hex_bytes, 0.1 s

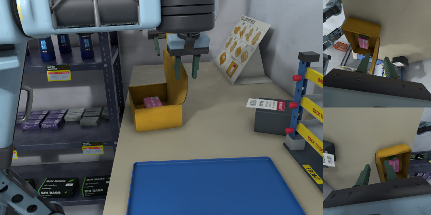R 61 257 835, -5 98 20, -98 -1 -18, 40. L 1 257 1152, 11 76 -64, 98 2 19, 40. Base. Camera 454, -2 40 92, 100 5 0

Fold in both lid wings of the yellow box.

800800800800800800A2C800800800800800800A3C800800800
